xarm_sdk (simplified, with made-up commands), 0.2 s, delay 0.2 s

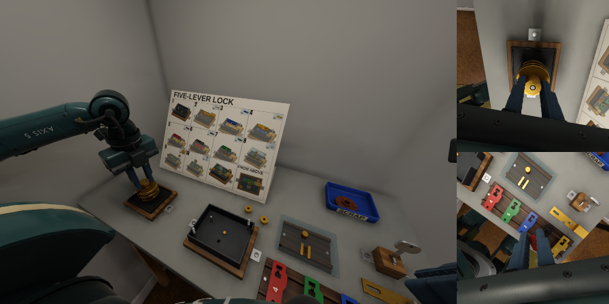R 253 -148 174, 14 14 -98, 74 -67 1, 12. L 294 379 85, 0 -1 -100, 98 -22 0, 24. Base. Head 24 34. Camera 110 36 395, 75 34 -57, 41 -91 0
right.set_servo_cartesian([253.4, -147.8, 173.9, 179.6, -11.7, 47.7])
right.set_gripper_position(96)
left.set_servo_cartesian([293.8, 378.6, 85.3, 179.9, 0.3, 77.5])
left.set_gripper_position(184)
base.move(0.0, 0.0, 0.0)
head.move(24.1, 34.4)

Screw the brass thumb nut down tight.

right.set_servo_cartesian([253.2, -147.7, 173.8, 179.5, -11.7, 47.7])
right.set_gripper_position(3)
left.set_servo_cartesian([293.3, 378.2, 85.4, 179.8, 0.2, 32.9])
left.set_gripper_position(0)
